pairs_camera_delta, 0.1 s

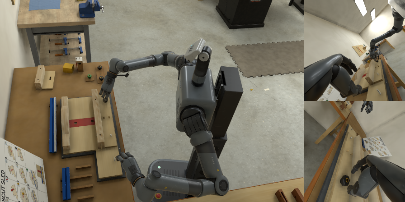R -297 -29 1889, -42 63 66, -15 67 -73, 22, tips 16 20 124, 26 72 125, 6 44 72, -13 41 64. L -123 294 1433, -41 8 91, 35 93 7, 42, tips 16 -18 124, 26 -76 125, 6 -76 125, -15 -75 121. Base. Camera 1454, 8 -69 -72

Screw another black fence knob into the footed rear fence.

R: position x=-3 y=-27 z=-3 rotation rx=-0.6 ry=+4.6 rz=+1.7 grip=+9 thumb thumb_x=+1 thumb_y=-6 thumb_z=+0 index index_x=+1 index_y=+7 index_z=-1 middle middle_x=+0 middle_y=+0 middle_z=+1 ring ring_x=+0 ring_y=+0 ring_z=+1 | L: position x=+0 y=+0 z=+0 grip=+1 thumb thumb_x=+0 thumb_y=-1 thumb_z=+0 index index_x=+0 index_y=+0 index_z=+0 ring ring_x=+0 ring_y=+0 ring_z=+0 | base forward=+0 left=+0 turn_left=+0.0
